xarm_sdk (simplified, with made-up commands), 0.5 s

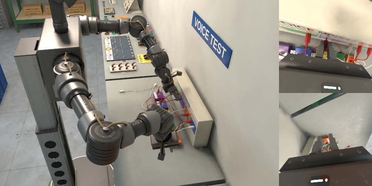R 452 -441 212, 26 24 -94, -96 19 -22, 24. L 649 -3 137, 46 -13 -88, -4 -99 13, 12. Base. Camera 180 -1137 1086, 16 78 -60, 98 -20 0
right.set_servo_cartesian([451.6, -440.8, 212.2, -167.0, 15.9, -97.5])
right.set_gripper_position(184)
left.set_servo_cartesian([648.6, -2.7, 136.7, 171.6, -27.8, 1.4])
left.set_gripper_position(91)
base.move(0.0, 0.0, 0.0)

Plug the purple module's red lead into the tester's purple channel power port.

right.set_servo_cartesian([452.2, -440.8, 211.9, -167.0, 15.9, -97.5])
left.set_servo_cartesian([676.2, -2.7, 137.6, 171.5, -28.1, 1.6])
left.set_gripper_position(0)
base.move(-0.4, 0.0, 0.0)
